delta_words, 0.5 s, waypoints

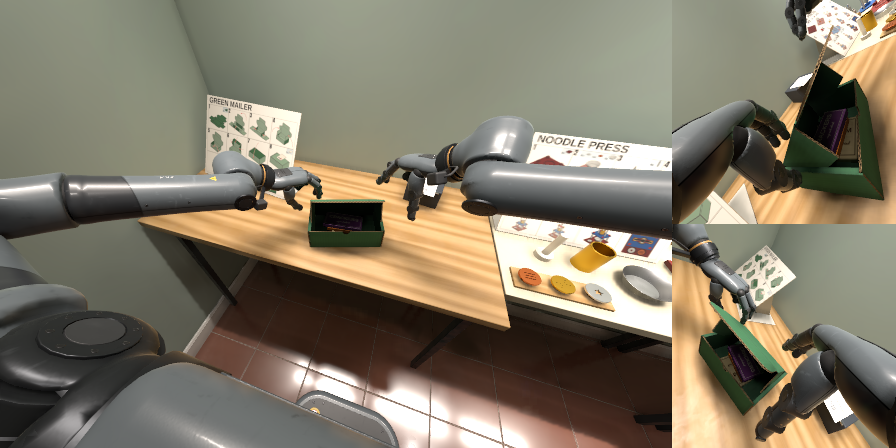R 141 335 402, -18 98 8, -41 -15 90, 96, tips 17 -13 122, 29 105 124, 6 107 125, -13 40 67. L -82 427 495, 26 94 21, -79 33 -52, 46, tips 17 -16 124, 26 -78 124, 6 -78 125, -13 -41 67. Head 18 47. Camera 1353, 0 73 68, 100 0 0

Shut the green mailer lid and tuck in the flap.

R left 86 up 15 near 21 tipnear 5 ccw 1 tipright 10t500500500i500500500m500500500r500500500 L right 13 up 5 away 12 tipaway 3 cw 13 tipleft 16 close 10t499495500i500505500m500505499r500500499
